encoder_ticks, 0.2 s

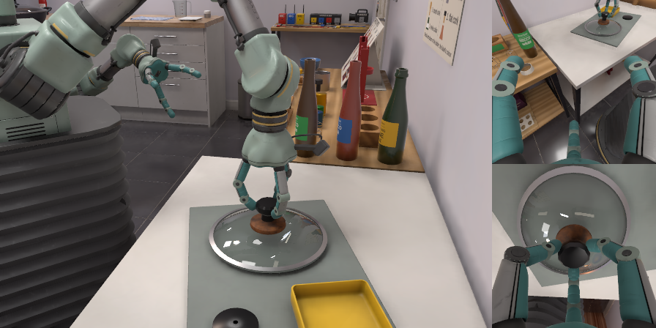R joints 136 11 136 112 32 40 -109, 368 -478 83, 0 0 -100, -93 -37 0, 41, tips 0 -28 146, 25 13 146, -25 14 146. L joints 37 46 -24 128 -106 74 -104, 427 87 163, 20 -89 -40, -83 -37 42, 142, tips 0 82 147, 71 -41 147, -71 -41 147. Torso joints 292. Camera -29 -1051 476, 47 78 -41, 85 -52 -1
3593,2177,3594,3322,2410,2508,807,41,0,-28,146,25,13,146,-25,14,146,2470,2570,1772,3499,841,2895,866,142,0,82,147,71,-41,147,-71,-41,147,292

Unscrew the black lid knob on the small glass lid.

3567,2151,3565,3321,2460,2546,903,45,0,-31,146,27,15,146,-27,15,146,2470,2570,1772,3499,841,2895,866,142,0,82,147,71,-41,147,-71,-41,147,292
